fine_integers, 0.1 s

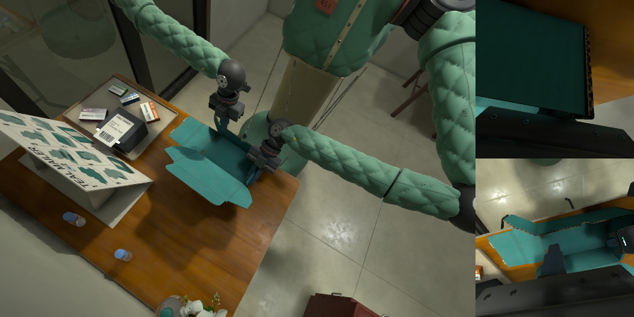R 533 -151 856, 18 8 -98, 3 100 8, 0. L 624 26 781, 66 -4 -75, 6 100 0, 9. Base. Camera 966 65 1565, -44 -14 -89, -51 85 12
53312,-15078,85551,517,29603,1201,0,62390,2563,78068,764,24168,-282,926,0,0,0

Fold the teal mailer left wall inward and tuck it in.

56807,-18150,85268,204,29110,2363,1,62620,2499,77674,628,23681,-243,698,-6,-7,-4
